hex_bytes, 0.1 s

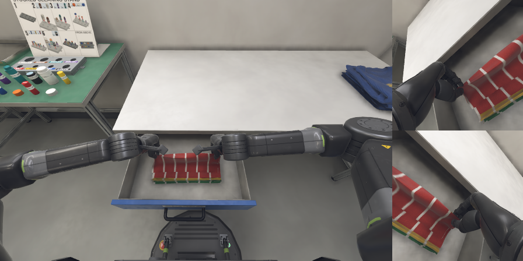R 80 545 279, 0 100 -10, -11 10 99, 2, tips 15 33 125, 21 50 125, 3 49 126, -13 47 122, -28 49 109. L -172 545 279, 0 100 -10, -11 -10 -99, 0, tips 15 -35 124, 21 -49 125, 4 -50 125, -13 -47 122, -28 -49 110. Base. Head 0 47. Camera 1298, 0 80 60, 100 0 0

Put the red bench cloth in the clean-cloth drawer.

7F883283B7DD7F280EFFF8008008008008008008008008008008008008008008008037CB84482381480FFFF800800800800800800800800800800800800800800800800800800800800
